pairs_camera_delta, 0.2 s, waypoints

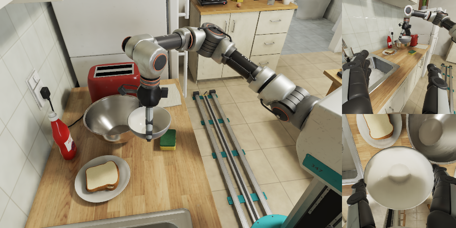R -79 21 783, -10 77 64, -11 -64 76, 126, tips 0 -82 141, 23 76 145, 0 81 142, -23 80 143. L 276 271 416, -70 -40 59, 71 -39 59, 126, tips 0 76 145, 23 -74 147, 0 -74 147, -23 -74 147. Base. Camera 737, -2 -76 -65

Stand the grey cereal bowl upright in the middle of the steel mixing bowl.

R: position x=-109 y=-72 z=+68 rotation rx=+0.6 ry=+8.9 rz=+8.3 thumb thumb_x=+0 thumb_y=+25 thumb_z=+9 index index_x=+0 index_y=-13 index_z=+4 middle middle_x=+0 middle_y=-14 middle_z=+7 ring ring_x=+0 ring_y=-13 ring_z=+5 | L: position x=+0 y=+0 z=+0 | base forward=+0 left=+0 turn_left=+0.0
